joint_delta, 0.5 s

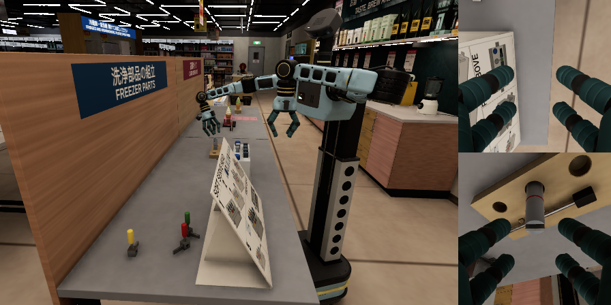R joints 77 50 -90 52 -72 92 -41, 502 -375 949, -27 30 -91, -74 -67 0, 39, tips 18 -27 131, 19 28 131, -19 27 131, -19 -27 131. L joints 113 76 -100 125 -78 96 -148, 379 281 1122, 0 0 -100, -95 31 0, 35, tips 19 26 131, 19 -25 131, -19 -25 131, -19 25 131. Torso joints 782. Base. Camera 806 1121 1375, -25 -91 -34, -97 26 2

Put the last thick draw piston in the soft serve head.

R498518469551516465519489t500503499i500496499m500496499r500504499 L502500501499502502500499t500500500i500500500m500500500r500500500 T499 B500500500
